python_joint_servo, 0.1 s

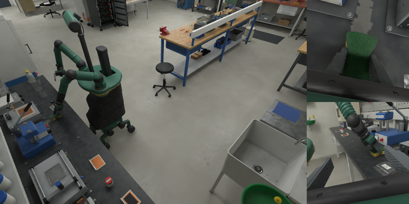R joints 65 41 5 126 48 91 5, 317 -246 193, 34 93 -9, 93 -33 12, 110. L joints 16 49 39 118 59 -35 119, 573 91 23, 58 1 -82, 1 -100 0, 44. Torso joints 659. Base. Camera 635 1687 1328, -49 -54 -68, -73 68 -1
right.servo_j([1.143, 0.715, 0.096, 2.201, 0.839, 1.588, 0.084])
right.gripper.move(0.110)
left.servo_j([0.281, 0.852, 0.673, 2.055, 1.026, -0.612, 2.075])
left.gripper.move(0.044)
torso.move(0.659)
base.move(0.000, 0.000, 0.000)

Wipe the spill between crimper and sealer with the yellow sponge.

left.servo_j([0.303, 0.826, 0.702, 2.154, 0.977, -0.654, 2.154])
left.gripper.move(0.042)
